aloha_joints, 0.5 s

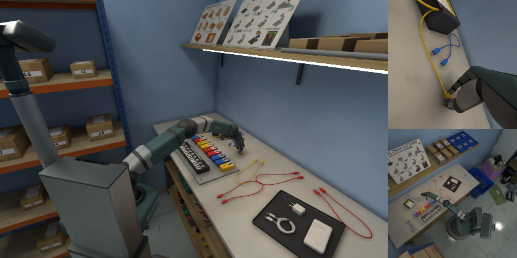R joints 35 65 51 26 -24, 695 -441 16, -9 -23 -97, 96 -27 -3, 4, tips 15 33 124, 16 60 126, 6 43 74. Torso joints 603. Base. Camera -438 -438 742, 86 25 -45, 26 -96 -3
[0.607, 1.138, 0.882, 0.461, -0.418, 0.04, 0.015, 0.033, 0.124, 0.016, 0.060, 0.126, 0.006, 0.043, 0.074, 0.603, 0.000, 0.000, 0.000]

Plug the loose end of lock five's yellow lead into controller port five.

[0.607, 1.138, 0.882, 0.462, -0.419, 0.00, 0.016, 0.047, 0.120, 0.018, 0.045, 0.121, 0.006, 0.043, 0.072, 0.603, 0.000, 0.000, 0.000]
